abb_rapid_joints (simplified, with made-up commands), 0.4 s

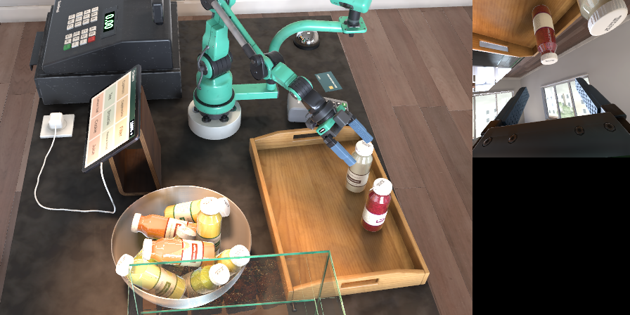R joints -33 6 115 26 36 -30, 346 284 223, 53 66 -53, -77 63 2, 72. Camera 1236 -85 1147, -69 8 -72, 10 100 2
MoveAbsJ [-33.4,5.8,115.2,26.2,36.2,-30.3], v10, fine, tool0;
g_MoveTo 72.4;

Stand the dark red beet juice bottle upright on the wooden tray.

Stop;
